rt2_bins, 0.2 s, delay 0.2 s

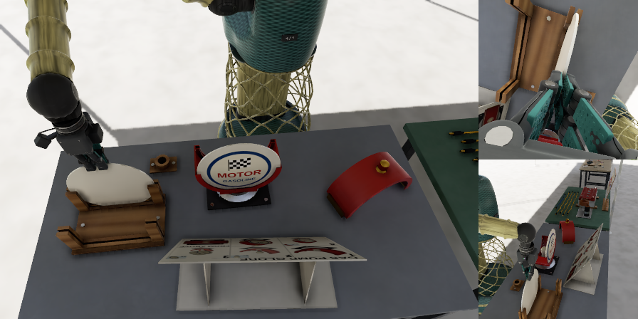R 702 -627 236, 0 1 -100, -100 4 0, 4. Camera 1211 -341 913, -57 9 -82, 14 99 1

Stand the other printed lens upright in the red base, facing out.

0 128 128 157 128 128 128 255
